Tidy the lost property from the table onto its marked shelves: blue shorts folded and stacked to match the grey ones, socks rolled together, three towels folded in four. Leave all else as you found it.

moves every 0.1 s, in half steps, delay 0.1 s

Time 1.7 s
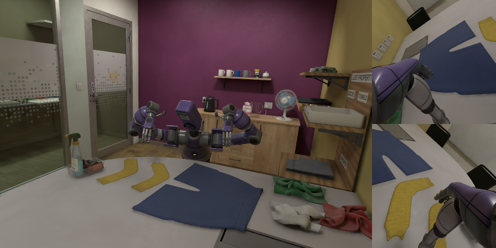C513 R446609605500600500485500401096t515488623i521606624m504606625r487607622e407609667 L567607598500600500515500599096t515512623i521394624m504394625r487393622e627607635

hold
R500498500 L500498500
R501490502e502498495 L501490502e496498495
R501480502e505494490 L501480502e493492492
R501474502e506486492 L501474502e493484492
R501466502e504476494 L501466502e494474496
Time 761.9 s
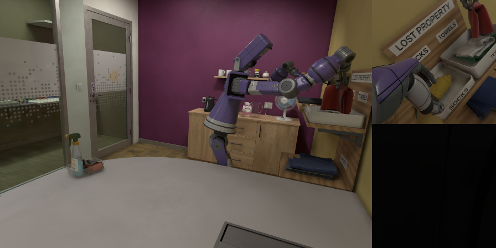C513 R716511570531594516541472587000t524543623i521562627m504554625r487549622e643516563 L720522674513598488428518567047t515484624i521422625m504422625r488422622e675527749

hold
hold
hold
R501510504493500505500
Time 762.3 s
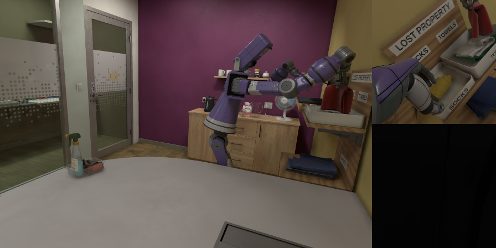C513 R716511570531594516541472587000t524543623i521562627m504554625r487549622e643516563 L720522674513598488428518567047t515484624i521422625m504422625r488422622e675527749

R505518507486498509500
R505522509484496510500
R504520511484496510500
R511514524488498508500
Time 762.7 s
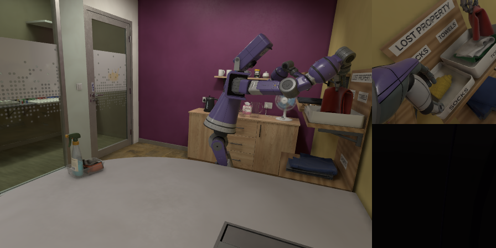C513 R717515571525597507541483590000t524543623i521561627m504554625r487549622e645516565 L720522674513598488428518567047t515484624i521422625m504422625r488422622e675527749

R517506541490498508500
R519502548491498505500
R521502548491498505500
R520506546492498507500
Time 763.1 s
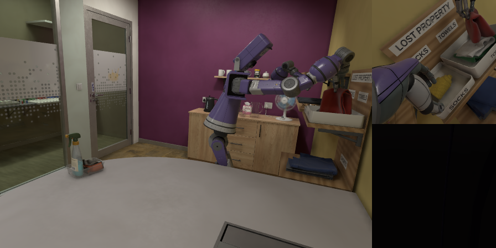C513 R720516579520598500540492591000t524543623i521561627m504553625r487549622e648515569 L720522674513598488428518567047t515484624i521422625m504422625r488422622e675527749

R519512546490500508500
R519514548487500507500
R522516550487500507500
R520522546487500507500
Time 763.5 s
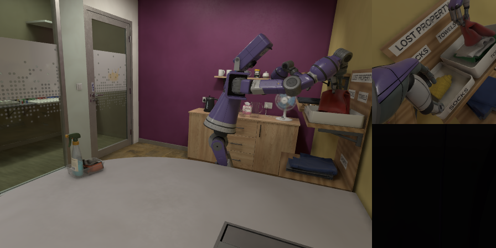C513 R725519589514599493540501592000t524542623i521561627m504553624r487549622e653513575 L720522674513598488428518567047t515484624i521422625m504422625r488422622e675527749

R517530543487500507500
R517534541488500508500
R516534539488500508500
R515536535489500506500
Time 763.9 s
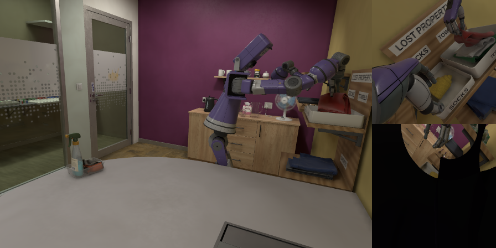C513 R728525598508598484539512591000t524542623i521561627m504552624r487549622e657514581 L720522674513598488428518567047t515484624i521422625m504422625r488422622e675527749

R513536530491500503500
R512538528492500503500
R511536526492500503500
R505524515
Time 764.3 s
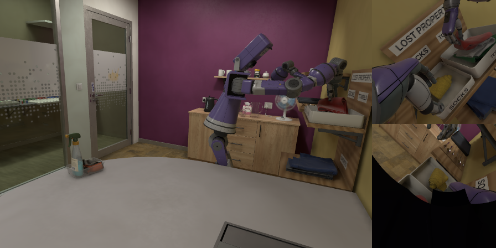C513 R731533604505597477539519590000t524542623i521560627m504552624r487549622e659516586 L720522674513598488428518567047t515484624i521422625m504422625r488422622e675527749

hold
hold
hold
hold
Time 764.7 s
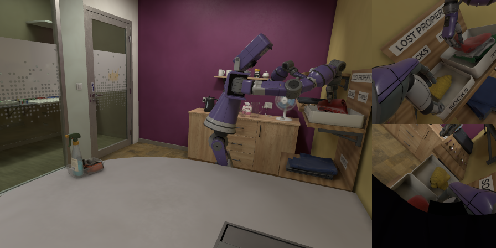C513 R731535605505597476539521590000t524542623i521560627m504552624r487549622e660518587 L720522674513598488428518567047t515484624i521422625m504422625r488422622e675527749

R501508504
R502516506502500499500
R502520506
R502518506504500499500
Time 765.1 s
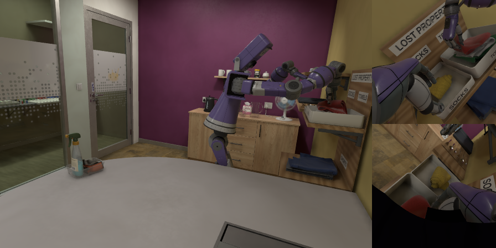C513 R732537606505597477539520590000t524542623i521560627m504552624r487549622e660519587 L720522674513598488428518567047t515484624i521422625m504422625r488422622e675527749

R502520506
R502520506504500499500
R501514504506500498500t496527486i498476490m500494497r500501500
R501508502508500497500t493509496i499487495m500500499r500505500
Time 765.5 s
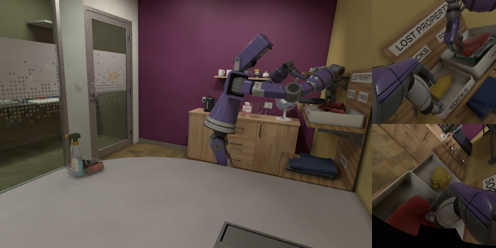C513 R732541607506598479539517591000t524542623i522560627m504552624r487549622e659523586 L720522674513598488428518567047t515484624i521422625m504422625r488422622e675527749

R503508501508500497500t490495501i497496498m500505501r500508500
R501508502509500497500t488496501e493510487
R501508502509500495500t489493500i498499498m501507501r500506500
R501506502509500495500t493497499i499499498m500504500
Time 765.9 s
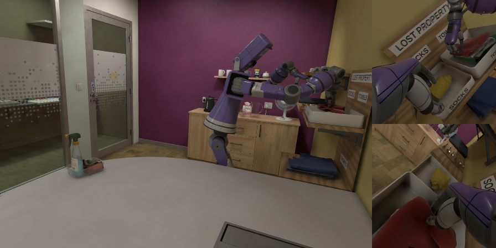C513 R733543608508599485540510591007t517536625i521559626m504557625r487557622e658526584 L720522674513598488428518567047t515484624i521422625m504422625r488422622e675527749

R501504502508500497500t495494499i499503499m500504500r500505500
R501502504506500498500
R501500504506500498500t500494500i500506500m500504500r500505500
R501500504506500498500t503497501i501504501
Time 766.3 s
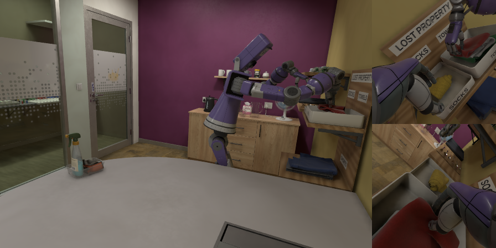C513 R733544609511599490540505592016t511530624i520561625m504562625r487562622e657528583 L720522674513598488428518567047t515484624i521422625m504422625r488422622e675527749

R503500503506500498500t504497501i501505501m500504500r500504500
R502500506506500498500m500504500r500504500
R502500506506500498500t502497500i500504500m500504500r500505500
R501502504504500499500t501499500i500501500m500502500r500502500
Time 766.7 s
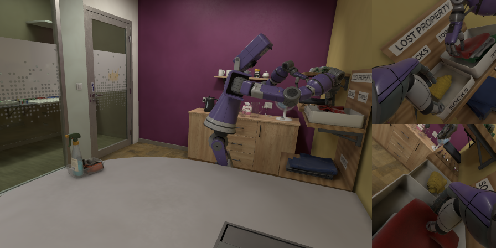C513 R733544610512599494540500592025t515527625i521567626m504567625r487567622e657529583 L720522674513598488428518567047t515484624i521422625m504422625r488422622e675527749

R501502504504500499500t500496500i500504500m500504500r500504500
R501500504506500498500t500498500i500502500m500502500r500501500
R501498504506500498500t500495500i500505500m500505500r500505500
R501498504t500498500i500501500m500501500r500501500
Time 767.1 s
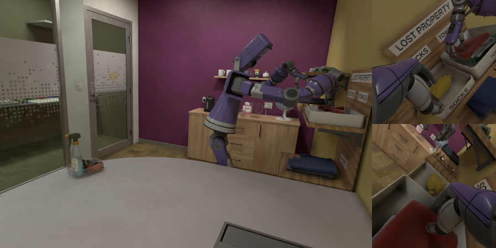C513 R734544611514599498540497592031t515524625i521570626m504570625r487571622e657530583 L720522674513598488428518567047t515484624i521422625m504422625r488422622e675527749

R502498506503500497500t500494500i500505500m500505500r500505500
Rt500498500i500501500m500501500r500501500
R501500504504500499500t500494500i500506500m500506500r500506500
R504500505t500499500i500501500m500501500r500501500
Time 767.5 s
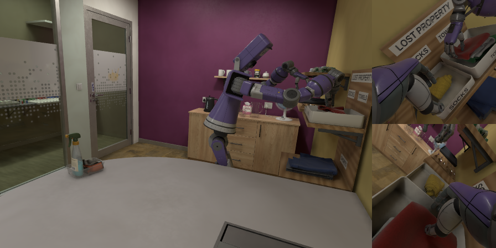C513 R734543612515599500540494592040t515519625i521574626m504574625r487575622e656531582 L720522674513598488428518567047t515484624i521422625m504422625r488422622e675527749

R504500505502500499500t500494500i500506500m500506500r500506500
R501498504504500499500t500499500i500501500m500501500r500501500
R501498504t500494500i500506500m500506500r500506500
R501500504504500499500t500498500i500502500m500501500r500501500
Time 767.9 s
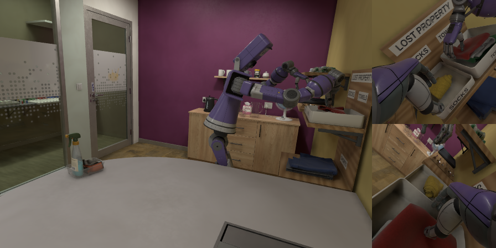C513 R735543613516599502540491591048t515515625i521578626m504579625r487579622e657531583 L720522674513598488428518567047t515484624i521422625m504422625r488422622e675527749

R501498504t500494500i500506500m500506500r500506500
R501500504504500499500t500498500i500502500m500501500r500502500
R501498504t500494500i500506500m500506500r500506500
R501500504502500499500
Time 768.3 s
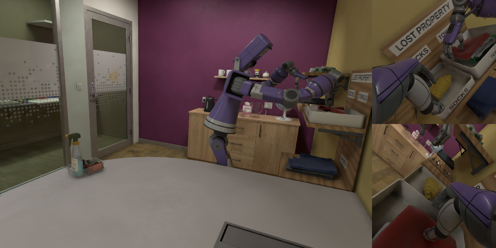C513 R735543614517598505540489591057t514511625i521583626m504583625r487584622e657532583 L720522674513598488428518567047t515484624i521422625m504422625r488422622e675527749

R501498504
hold
hold
hold
R499484498501500497500
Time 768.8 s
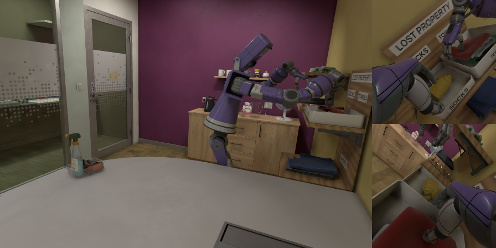C513 R735543614517598505540488591065t514507625i521587626m504587625r487587622e657532583 L720522674513598488428518567047t515484624i521422625m504422625r488422622e675527749

R497470497
R497464497
R497466499502500499500
R497464499501500497500
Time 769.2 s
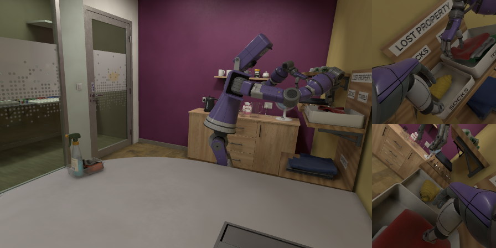C513 R735538614518598506539487591065t514507625i521587626m504587625r487588622e657530583 L720522674513598488428518567047t515484624i521422625m504422625r488422622e675527749

R494466496501500497500i500501500
R483466476502502495500t501504500i500499500m500498500
R472468457506506494500t501501500m500499500r500499500
R468472446508508493500t500503500m500499500
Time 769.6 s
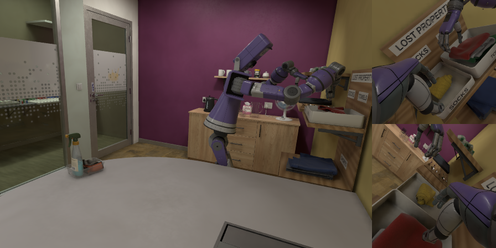C513 R733530612521598507540485591065t515507625i521588626m504587625r487588622e657527581 L720522674513598488428518567047t515484624i521422625m504422625r488422622e675527749

R468472446506508494500t500507500i500496500m500497500r500498500
R469474447506508494500t500500499i500501500m500499500
R469472447506508494500t500504500i500497500m500498500
R465472444509508495500t500497500i500499500m501500500r500499500
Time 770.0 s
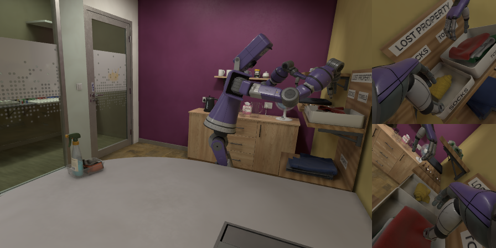C513 R727524601527596510544478587057t515512625i521585626m504584625r487586622e650530573 L720522674513598488428518567047t515484624i521422625m504422625r488422622e675527749

R466474446509508495500t500499500m500499500r500498500
R465482444506510494500
R463490443504512494500t500501500i500498500m500498500r500498500
R460494440504514494500t500504500m500499500
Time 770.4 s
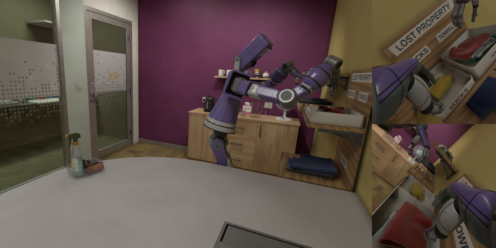C513 R719519589532594514548471583058t515510624i521584626m504584625r487584622e644531565 L720522674513598488428518567047t515484624i521422625m504422625r488422622e675527749

R460496440504514494500t500502500i500499500m500498500r500498500
R462496441505514496500t500503500i500499500e451510464
R462494441505514496500t500507499i500496499m500497499r500498500
R460494440504514494500t500501500i500499500m500499500
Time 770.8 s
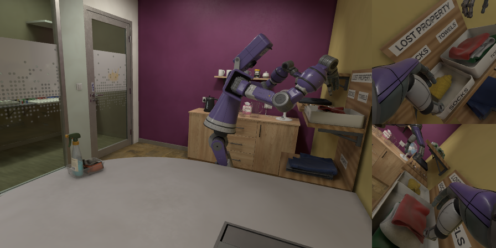C513 R711517576538592513556466576054t515513624i521582626m504582626r487582622e634535557 L720522674513598488428518567047t515484624i521422625m504422625r488422622e675527749

R462496448502514495500t500498500i500499500m500499500
R477498466
Rt500498500
hold
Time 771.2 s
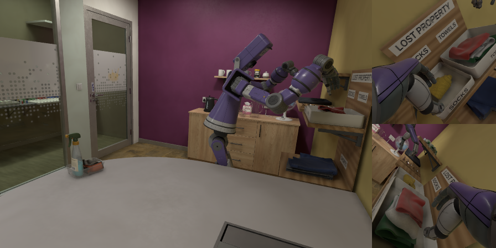C513 R703516566542590511561463570051t515514624i521580625m504580625r487581622e624536552 L720522674513598488428518567047t515484624i521422625m504422625r488422622e675527749

R501500502
R497500499502502499500t500497500i500503500m500503500r500502500 Lt500503500i500498500m500497500r500497500
R491500499504504499500 L494500502497500499500
R487502500504506501500r500502500 L491502505495500498500t500503500i500497500
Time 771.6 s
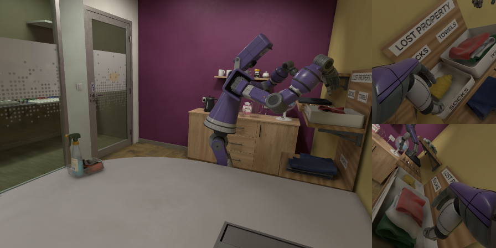C513 R704516566542590511561462569053t515513624i521581625m504581625r487581622e624537552 L720522674513598488428518567048t515484624i521422625m504421625r488421622e675527749

R484502502504508501500t500497500i500503500m500503500r500504500 L489504506495498498500t500504500i500496500m500497500r500496500
R484502502504508499500r500503500 L492506507495498498500t500503500i500497500m500498500r500498500
R484502502506508498500t500495500i500505500m500505500r500505500 L491504505495500498500t500505500i500495500m500495500r500495500
R483502500506506500500t500498500i500502500m500502500r500502500 L491504505495500498500t500502500i500498500m500498500r500498500
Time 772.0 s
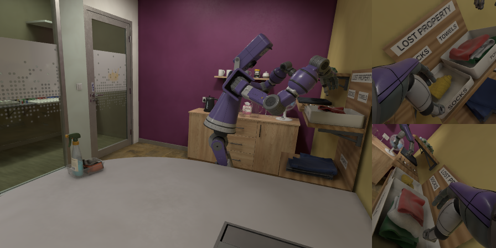C513 R700517566543589512565460565060t515509624i521585626m504585625r487585622e620539551 L719523675515598485428521566056t515489624i521417625m504418625r488417622e673529752

R483502500504506501500t500495500i500505500m500505500r500505500 L491504505495498498500t500506500i500494500m500494500r500494500
R484504502504508501500t500497500i500502500m500502500r500502500 L490504508495498498500t500502500i500498500m500498500r500498500
R484504502504508499500t500494500i500506500m500506500r500506500 L489504506495500498500t500507500i500494500m500493500r500494500
R483502500506508498500t500498500i500502500m500502500r500502500 L491504505495500498500t500502500i500499500m500498500r500498500
